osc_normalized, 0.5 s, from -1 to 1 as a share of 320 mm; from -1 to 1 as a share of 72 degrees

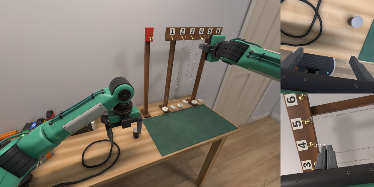R 665 -574 431, 98 -22 -3, -3 0 -100, 2. L 492 -96 133, 0 0 -100, 0 -100 0, 110. Camera 139 -34 525, 82 -30 -49, -34 -94 0

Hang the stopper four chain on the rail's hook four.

[-0.042, -0.004, -0.008, 0.000, 0.000, 0.000, 0.56, 0.000, 0.000, 0.000, 0.000, 0.000, 0.000, -1.00]
